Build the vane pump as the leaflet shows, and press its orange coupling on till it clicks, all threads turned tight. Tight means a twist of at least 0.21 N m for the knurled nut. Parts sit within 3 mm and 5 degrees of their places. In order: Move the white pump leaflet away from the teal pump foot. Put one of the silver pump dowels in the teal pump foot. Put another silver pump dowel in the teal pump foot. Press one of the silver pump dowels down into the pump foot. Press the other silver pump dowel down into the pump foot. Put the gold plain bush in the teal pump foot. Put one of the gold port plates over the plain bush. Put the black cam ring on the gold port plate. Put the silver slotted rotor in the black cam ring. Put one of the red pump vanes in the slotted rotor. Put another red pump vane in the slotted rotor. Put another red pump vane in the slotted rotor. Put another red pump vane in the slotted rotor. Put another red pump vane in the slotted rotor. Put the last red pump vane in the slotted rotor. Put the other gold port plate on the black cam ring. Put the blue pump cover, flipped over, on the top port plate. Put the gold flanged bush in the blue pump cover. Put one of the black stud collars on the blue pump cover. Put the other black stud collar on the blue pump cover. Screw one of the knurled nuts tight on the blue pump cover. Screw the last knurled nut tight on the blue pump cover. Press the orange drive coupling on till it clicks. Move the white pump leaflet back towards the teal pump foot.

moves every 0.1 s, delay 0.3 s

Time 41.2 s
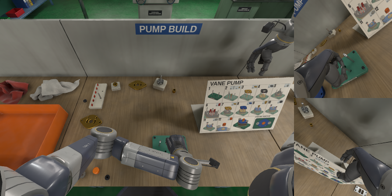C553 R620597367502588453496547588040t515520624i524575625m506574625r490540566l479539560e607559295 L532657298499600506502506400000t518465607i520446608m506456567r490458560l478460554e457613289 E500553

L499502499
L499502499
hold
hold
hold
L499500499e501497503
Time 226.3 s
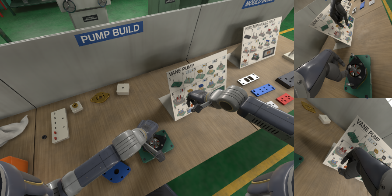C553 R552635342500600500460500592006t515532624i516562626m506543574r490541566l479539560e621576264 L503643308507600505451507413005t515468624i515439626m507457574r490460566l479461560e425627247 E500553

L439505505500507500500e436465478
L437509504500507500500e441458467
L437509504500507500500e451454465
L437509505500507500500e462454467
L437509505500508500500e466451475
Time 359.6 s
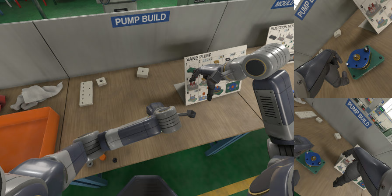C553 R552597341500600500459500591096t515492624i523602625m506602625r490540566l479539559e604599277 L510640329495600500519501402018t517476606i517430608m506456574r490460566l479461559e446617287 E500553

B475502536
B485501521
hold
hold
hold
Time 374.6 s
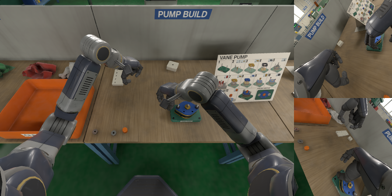C553 R517616334500600500447500585040t515519624i523574625m506574625r490540566l478539560e588609283 L481603358499600503434501424017t517476607i517430608m506456575r490460566l479461559e421602297 E500553

R443530488500493501500e467503513 L457471502499499500500
R443530488500493501500e466502513 L465476502e480477501
R445530489501494501500e464500513 L476482501499499500500e479479498
R448528490501495501500e464498511 L484488500e486486498
R457526491500495501500e469498507 L492494499
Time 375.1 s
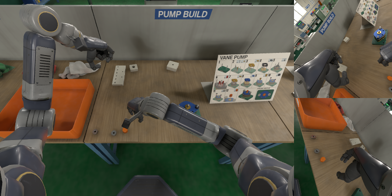C553 R482635327501600500436501577040t515519624i523574625m506574625r490540566l478539560e571612291 L450583359500600501436501423017t517476607i517430608m506456575r490460566l479461559e409591298 E500553

R469525494500496501500e477499503
R483522498 L502499499
R494518500
R500510500
hold
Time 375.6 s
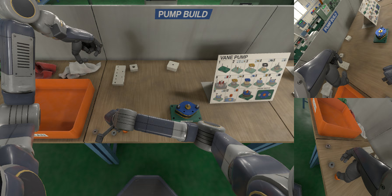C553 R456651321501600500428501569040t515519624i523574625m506574625r490540566l478539560e553611296 L442578360501600500437501422017t517476607i517430608m506456575r490460566l479461559e403585297 E500553

hold
hold
R501499499
hold
L503499499
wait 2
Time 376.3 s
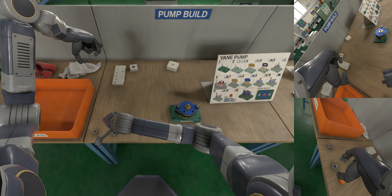C553 R454656321500600500428500569040t515519624i523574625m506574625r490540566l478539560e552612294 L442577360501600500437501422017t517476607i517430608m506456575r490460566l479461559e403585297 E500553

hold
R498508499
R496517500
R496521500
R497520500
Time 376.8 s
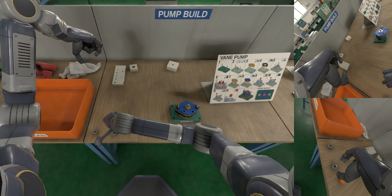C553 R454657321500600500428500569040t515519624i523574625m506574625r490540566l478539560e552612294 L442577360500600500437501422017t517476607i517430608m506456575r490460566l479461559e403585297 E500553

R499517499
R501513499
R501507499 L502499498
R501502499
hold
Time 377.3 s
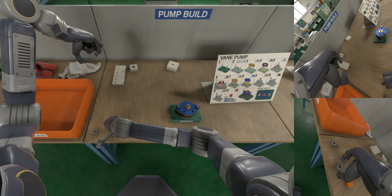C553 R452667321500600500428500569040t515519624i523574625m506574625r490540566l478539560e550614292 L442577360501600500437501422017t517476607i517430608m506456575r490460566l479461559e403585297 E500553

hold
Rt500504500i500496500m500496500
Rt500505500m500495500
Rt500505500i500496500m500495500
Rt500504500i500496500m500495500
Rt500504500i500496500m500495500
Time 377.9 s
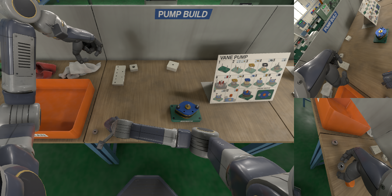C553 R452669321500600500428500569036t515521624i523572625m506572625r490540566l478539560e550614291 L443577360501600500437501422017t517476607i517430608m506456575r490460566l479461559e403585297 E500553

Rt500504500i500496500m500495500
Rt500499500i500495500m500495500
Rt500501500i500499500m500499500
Rt500507498i500498499m500498498r500500499l501500499
Rt501514497i500497499m500497498r500500497l501500497
Rt501516496i499494498m500494497
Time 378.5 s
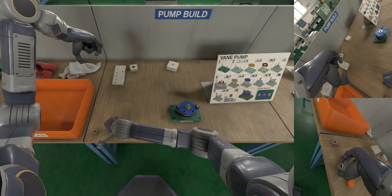C553 R452669321500600500428500569025t515526625i523567626m506565626r490540566l478539560e550614291 L443577360501600500437501422017t517476607i517430608m506456575r490460566l479461559e403585297 E500553

Rr500500497l501500497
Ri499492498m500493498r500500497l501501497
Rr500500497
Rr500500497l500500498
R501497499500499500500i499493498r500500497l500500498
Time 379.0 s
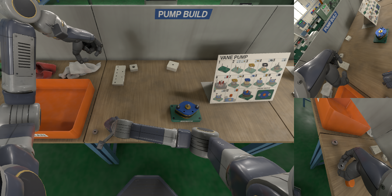C553 R452669321500600500428500569023t515528624i524566625m506564625r490540563l479539557e550614291 L443577360501600500437501422017t517476607i517430608m506456575r490460566l479461559e403585297 E500553

R501494498e501497504
R501491499e501496505
R501488499t502514496r500501498l500501499e501497504
R500485499e501497504
R500484499e500496504
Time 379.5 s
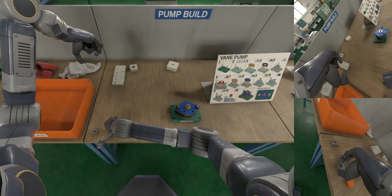C553 R452668321500600500427500569023t515527624i524566625m507564625r490540558l479540553e550614292 L443577360501600500437501422017t517476607i517430608m506456575r490460566l479461559e403585297 E500553

R501490499r499501499l500501499e501497503
R501496499
hold
Rr500502499
R502499499
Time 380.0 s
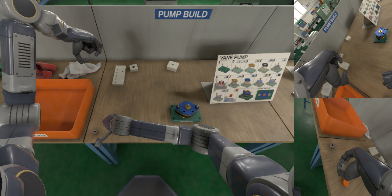C553 R452661321500600500427500569022t516528624i524566625m507564625r490541557l479541552e550613294 L443577360501600500437501422017t517476607i517430608m506456575r490460566l479461559e403585297 E500553

R509497502501501501500
R518495505501503501500
R527492508500505500500
R534490510500506500500
R540488513500506500500e528503490
R545487514500507500500e530502489
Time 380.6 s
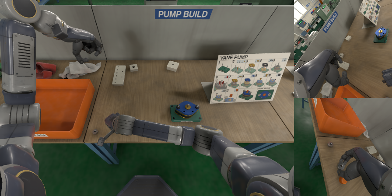C553 R456660322499600501429499570022t516528624i524566625m507564625r490543556l478542551e554614292 L443577360501600500437501422017t517476607i517430608m506456575r490460566l479461559e403585297 E500553

R547487515499508500500
R547487515499508499500
R547486515500507499500
R547487515500507500500e524499486
R546487515500508500500e523497488
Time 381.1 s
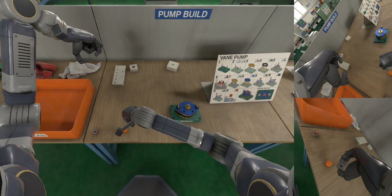C553 R478654330499600500439499579022t516528624i524566625m507564625r490543556l478542551e569616285 L442577360501600500437501422017t517476607i517430608m506456575r490460566l479461559e403585297 E500553

R547486516500508499500e520496489
R547486516500508500500e519496489
R547487516500508500500e518495490
R546487515500508499500e517494492
R546486515500508500500e516493493
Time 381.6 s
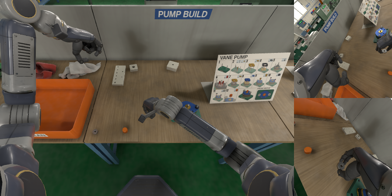C553 R503647340499600500451499587022t516528624i524566625m507564625r490543556l478542551e581616277 L442577360501600500437501422017t517476607i517430608m506456575r490460566l479461559e403585297 E500553

R546486515500507500500e515493494
R543489514500507500500e514493496
R537495512500506499500
R529501509500505499500
R517508505500503500500
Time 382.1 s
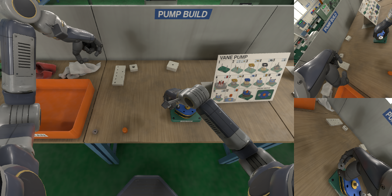C553 R526640348499600501464499593022t516528624i524566625m507564625r490543556l478542551e591613271 L442577360500600500437501422017t517476607i517430608m506456575r490460566l479461559e403585297 E500553

R506512501
R501508499
R500502499
hold
hold
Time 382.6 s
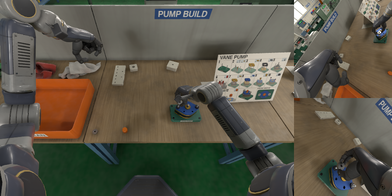C553 R542641354499600500472500596022t516528624i524566625m507564625r490543556l478542551e593613268 L442577360500600500437500422017t517476607i517430608m506456575r490460566l479461559e402585297 E500553

R499502499500501500500
R499504499
R499503499t500513497
R500502499
R500502499
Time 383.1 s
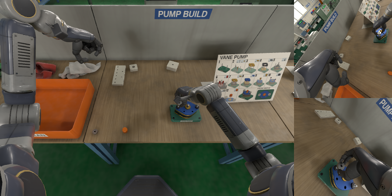C553 R541643354499600500472500596022t516528624i524566625m507564625r490543556l478542551e593613267 L442577360500600500437500422017t517476607i517430608m506456575r490460566l479461559e403585297 E500553

R501502499
R501503499
R500504499
hold
hold
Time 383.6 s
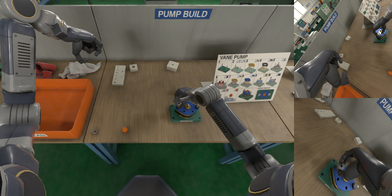C553 R541644354499600500472499596022t515528624i524566625m507564625r490543556l478542551e592614267 L442577360500600500437501422017t517476607i517430608m506456575r490460566l479461559e403585297 E500553

R501499499
R501495499
R500493499
R500493499
L500499498
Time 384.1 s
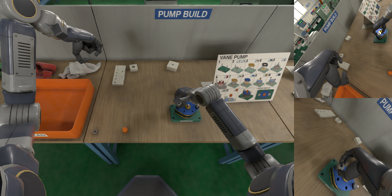C553 R541644354499600500472500596023t515527624i524566625m507564625r490543556l478542551e592614267 L442577360500600500437501422017t517476607i517430608m506456575r490460566l479461559e403585297 E500553

R500498498
hold
hold
R501502499500500499500
R502504499
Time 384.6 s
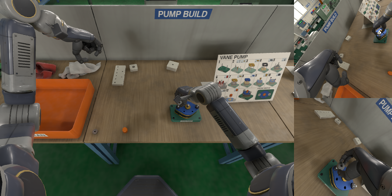C553 R541642354499600500472500596023t515527624i524566625m507564625r490543556l478542551e593613268 L442577360500600500437501422017t517476607i517430608m506456575r490460566l479461559e403585297 E500553

R501504499t502514496i498493498
R501503499
R501502499
R500502499
R500503499
R500503499
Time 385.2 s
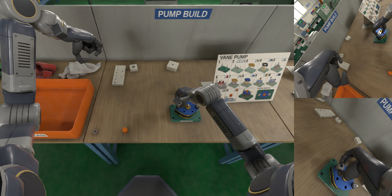C553 R542644354500600500473500596023t516527624i523566625m507564625r490543556l478542551e592614267 L442577360500600500437500422017t517476607i517430608m506456575r490460566l479461559e403585297 E500553

hold
hold
hold
R500503499t500514496e502498501
R500505499
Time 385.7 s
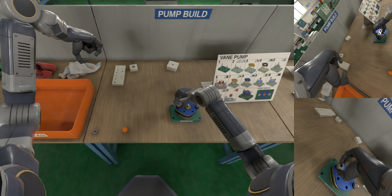C553 R542645354500600500472500596023t516527624i523566625m507563625r490543556l478542551e592614266 L442577360500600500437500422017t517476607i517430608m506456575r490460566l479461559e403585297 E500553

R501503499
R501501499
hold
hold
R500500501t500507498i500496499m500497499
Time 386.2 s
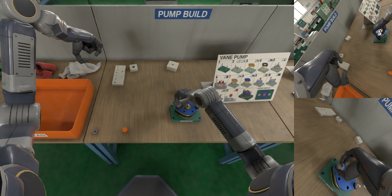C553 R542647354500600500472500596023t516527624i523566625m507563625r490543556l478542551e592614266 L442577360500600500437501422017t517476607i517430608m506456575r490460566l479461559e403585297 E500553

R499500503t499500500i500499500m500499500
R498499506t500499500i500502500m500502500
R497499507t500499500i500504500m500504500
R497500508t500500499i500505500m500505500
R496500508t500499499i500508500m500510500r500499502l500499501
R493499507t500500499i500508500m500511500r500496503l501497503
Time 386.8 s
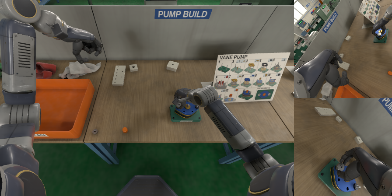C553 R541647356500600500472500596028t516522625i523566625m507563625r490543556l478542551e592614268 L442577360500600500437501422017t517476607i517430608m506456575r490460566l479461559e403585298 E500553

R490500506t500503499r500499505l501498505
R490500505t501507499r500499504
R490499505t502512500r500501505
R493499507t502515500l500500502
R497499509t500517500r500500502
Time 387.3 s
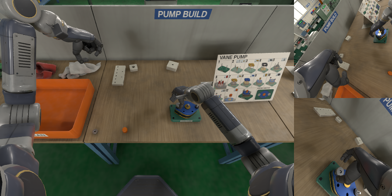C553 R539647359501600499473501596055t513507624i523576625m507576625r490540559l479539554e591613272 L442577360500600500437500422017t517476607i517430608m506456575r490460566l479461559e402585298 E500553

R502499509t498517499r500500502l500500502
R506499508t495515499
R508499506t493510499r500500502l500500502
R511499505t491505499r500499501
R511500502t491499499
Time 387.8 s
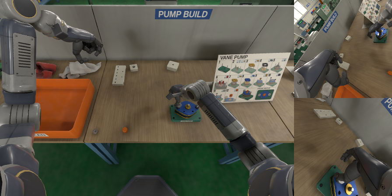C553 R536647362500600500473500596046t521516624i523577625m507577625r490541564l478539558e590612276 L443577360501600500437501422017t517476607i517430608m506456575r490460566l479461559e403585297 E500553

R511500499t493494500
R509500497t495491501l501500500
R507500495t497489502
R504500493t500489501
R502500491t502488501
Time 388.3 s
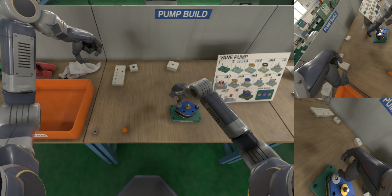C553 R540647364500600500473500596034t513528622i523577625m507577625r490540566l478539560e591611275 L442577360500600500437500422017t517476607i517430608m506456575r490460566l479461559e403585297 E500553

R499500490t504489501e502500496
R496500491t505490501
R492500492t507493501
R489499493t508496501
R488499495t509500501
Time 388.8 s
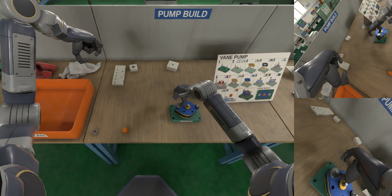C553 R542647361500600500473500596045t509517623i523577625m507577625r490540566l479539560e592612272 L442577359500600500437500422017t517476607i517430608m506456575r490460566l479461559e402585297 E500553

R488500498t510504501
R488500501t509508501
R490499503t507511500
R493499506500500500500t504513500
R497499508t501513499
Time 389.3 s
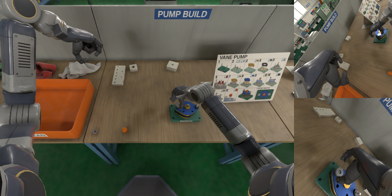C553 R539647359501600500472500596058t513505624i523577625m507577625r490540566l479539560e591613272 L442577360500600500437500422017t517476607i517430608m506456575r490460566l479461559e402585297 E500553

R501498508t497512499
R504499507t495509499
R507499505t493506499
R510499504t491503500
R512499503t490499500
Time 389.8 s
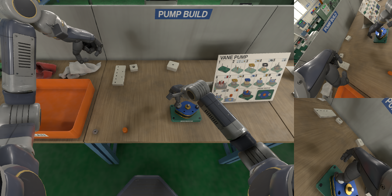C553 R536647362500600499472501596046t523516624i523577625m507577625r490540566l479539560e590612276 L442578360500600500437501422017t517476607i517430608m506456575r490460566l479461559e403585297 E500553

R512500500t489495501
R511501497t490491501
R510501494t492487501
R506500492t495485501
R502500491t499485501
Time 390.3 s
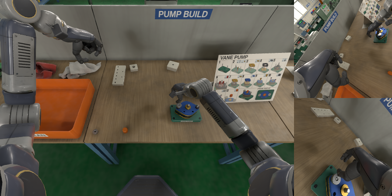C553 R539647364500600500473500596035t519528623i523577625m507577625r490540566l479539560e591611276 L443578360501600500437501422017t517476607i517430608m506456575r490460566l479461559e403585297 E500553

R498500491t502490500
R496500492t504494500
R494499493t506498500
R492499494t507501501e500499501
R491499497t507504501
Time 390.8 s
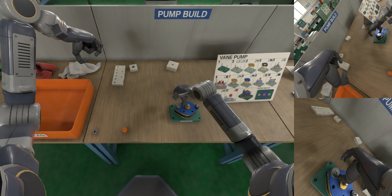C553 R542647361500600500472500596051t508512624i523577625m507577625r490540566l479539560e592612272 L442577360500600500437500422017t517476607i517430608m506456575r490460566l479461559e402585297 E500553

R490499499t508507501
R489499501t508509501
R490499504t507512500
R494499507t505514500
R498499508t502515500
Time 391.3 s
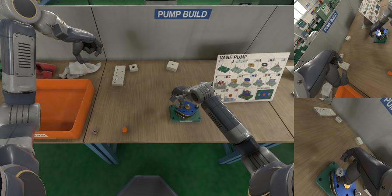C553 R539647359501600499472501596057t512505624i523577625m507577625r490540566l479539560e591613272 L442577360500600500437500422017t517476607i517430608m506456575r490460566l479461559e402585297 E500553

R502499508t498513499
R505499508t496510499
R508499506t494505499
R510499505t492501500
R512500503t491498500
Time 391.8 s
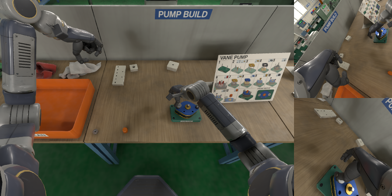C553 R536647362500600499472501596043t522519625i523577625m507577625r490540566l479539560e590612276 L442578360500600500437501422017t517476607i517430608m506456575r490460566l479461559e403585297 E500553

R513500501t490494500
R512500498t490490501
R511500495t492487501
R507501492t495485501
R503501491t499485501
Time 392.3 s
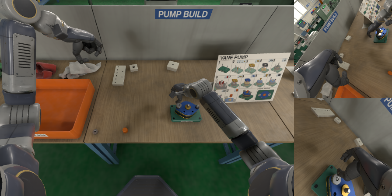C553 R539647364500600500472500596034t519528623i523577625m507577625r490540566l479539560e591611276 L442578360501600500437501422017t517476607i517430608m506456575r490460566l479461559e403585297 E500553

R499500491t502487501
R496499492t505493501
R494500493t506497501
R492500494t507501501
R490499496t508503500e499499504
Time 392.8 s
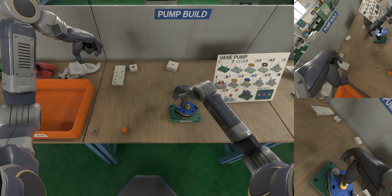C553 R542648362500600500472500596048t508514624i523577625m507577625r490540566l479539560e591612272 L442578359500600500437500422017t517476607i517430608m506456575r490460566l479461559e402585297 E500553

R490499499t508506500
R490499502t507509500
R492499504t506512500
R495499507t503514500
R498499508t501514500
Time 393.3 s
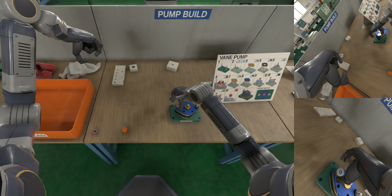C553 R538648359501600499472501596057t513505624i523577625m507577625r490540566l479539560e591613272 L442577360500600500437500422017t517476607i517430608m506456575r490460566l479461559e402585297 E500553

R502498508t498513499
R506499508t496510499
R509499507t493506499
R511499505t492502500
R512500503t490498500
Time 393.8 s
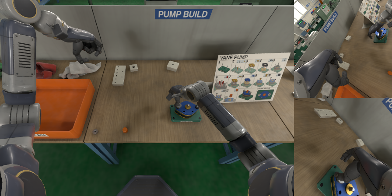C553 R536648362500600499472501596045t522518624i523577625m507577625r490540566l479539560e590612275 L442578360500600500437501422017t517476607i517430608m506456575r490460566l479461559e403585297 E500553

R513500501t490494501
R513500498t491490501
R511501495t493487501
Rt496485501
Rt499484501
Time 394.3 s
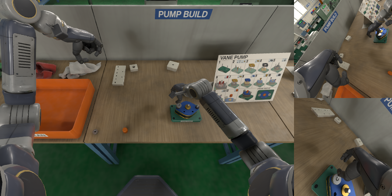C553 R539647364500600500472500596034t518528623i523577625m507577625r490540566l479539560e591611276 L442578360501600500437501422017t517476607i517430608m506456575r490460566l479461559e403585297 E500553

R500500498t502486501
Rt504489501
Rt506493500
Rt507496500
R500499497t508498500
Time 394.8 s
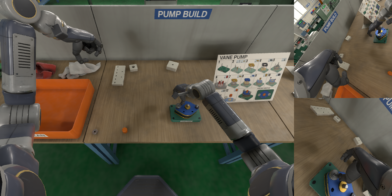C553 R542648363500600500472500596046t508517624i523577625m507577625r490540566l479539560e591611274 L442578359500600500437500422017t517476607i517430608m506456575r490460566l479461559e402585297 E500553

R500499494t509499501
R498499492t509500501
R496499491t509500501
R493500491t510502501
R490500493
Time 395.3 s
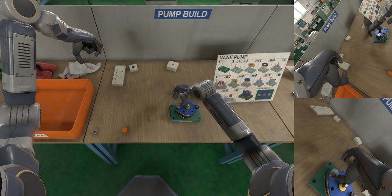C553 R542648363501600500472500596051t511511624i523577625m507577625r490540566l479539560e591612273 L442578360500600500437500422017t517476607i517430608m506456575r490460566l479461559e402585297 E500553

R488499496t510506500e499499503
R488499498t509509500e499499505
R490499501t507512499
R491499504t503513499
R495499506t499512499
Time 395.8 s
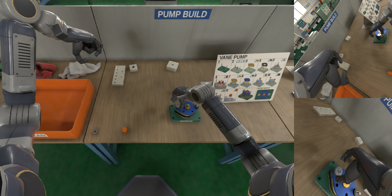C553 R540648359501600499472501596055t514507625i523577625m507577625r490540566l479539560e591613272 L442577360500600500437500422017t517476607i517430608m506456575r490460566l479461559e402585297 E500553

R498499506t496508500
R501499506t494504500
R503499506t493502500
R506500506t492500500
R509500505t491498500
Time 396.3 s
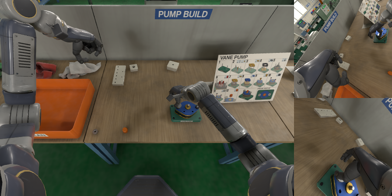C553 R536648361500600499472501596043t523520624i523577625m507577625r490540566l479539560e590612274 L442578360500600500437500422017t517476607i517430608m506456575r490460566l479461559e403585297 E500553

R512501503t490496500
R514501501t489494500
R513501497t489490500
R511501494t491487500
R507501492t495486501
